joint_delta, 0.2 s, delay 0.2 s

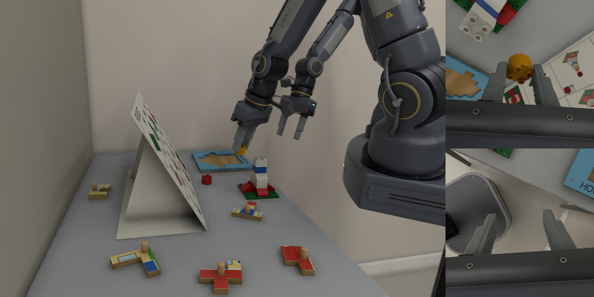R joints 12 29 24 129 -42 21 -22, 366 -94 144, 13 32 -94, 93 -37 0, 56. L joints -34 34 -28 122 -18 13 13, 440 134 147, 31 -7 -95, 22 98 0, 31. Torso joints 575. Base. Camera 145 879 367, 41 -87 -28, -90 -43 4

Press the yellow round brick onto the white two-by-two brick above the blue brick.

R500500500499500500500500 L411468503549485509517469
